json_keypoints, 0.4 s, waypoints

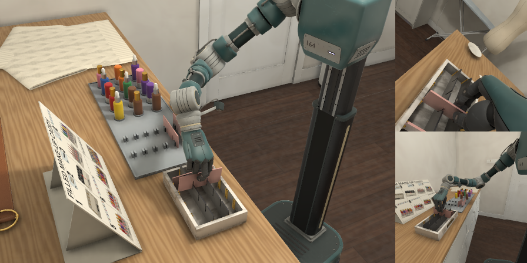R 554 -11 90, 7 1 -100, 26 96 3, 0, tips 15 39 124, 24 53 126, 6 53 125, -10 42 56, -22 42 51. Base. Camera 1141 661 913, -52 -61 -60, -77 64 2
{"arm": {"points": [545.3, -11.6, 209.6, 551.3, -20.2, 89.7, 556.6, -0.9, 90.2], "thumb": [15.2, 39.0, 124.1], "index": [23.8, 53.0, 125.8], "middle": [6.5, 53.3, 125.0], "ring": [-10.0, 42.1, 56.3], "little": [-21.7, 41.6, 50.7]}, "base": [0.0, 0.0, 0.000]}

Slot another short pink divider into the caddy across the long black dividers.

{"arm": {"points": [545.9, -14.2, 208.5, 550.3, -21.6, 88.4, 555.8, -2.4, 89.0], "thumb": [16.1, 46.1, 122.0], "index": [22.8, 48.8, 124.3], "middle": [6.1, 49.4, 123.1], "ring": [-10.5, 41.6, 56.9], "little": [-21.3, 41.6, 50.6]}, "base": [-0.1, -0.1, 0.000]}
